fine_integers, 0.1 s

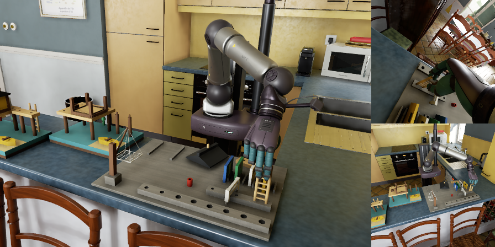R 629 314 115, 0 0 -100, 100 -3 0, 16, tips 15 31 125, 24 62 126, 7 63 125, -10 40 66, -21 39 60. Base. Camera 1315 393 496, -85 -37 -36, -41 91 3
62854,31405,11518,-22566,-21823,38,1625,1499,3134,12464,2382,6239,12562,662,6279,12525,-998,4011,6593,-2149,3864,5971,0,0,0

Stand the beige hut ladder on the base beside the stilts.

62813,31449,10826,-22568,-21819,44,723,1499,3675,12462,2380,5648,12558,662,5790,12521,-1000,4010,6504,-2124,3859,5978,-18,0,-1
